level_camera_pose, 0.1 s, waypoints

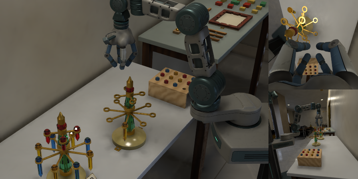R -39 812 1502, 0 100 -1, -17 1 99, 30, tips 0 -25 157, 25 0 157, 0 24 157, -25 0 157. Base. Camera 1142, 1 53 85, 100 -2 0
R490703625500600499483501599030t500500500i500500500m500500500r500500500 B500500500

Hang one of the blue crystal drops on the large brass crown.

R500713638499600498486502599030
